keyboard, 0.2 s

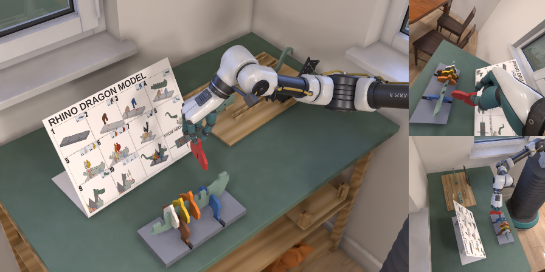R 15 906 923, -2 100 -2, -91 -2 -41, 0, tips 15 35 124, 16 55 126, 7 44 71, -10 41 63, -21 39 57. Base. Camera 1152, 2 70 72, 100 -3 0

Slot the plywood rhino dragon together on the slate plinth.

> d2 f7 s36 q6 j1
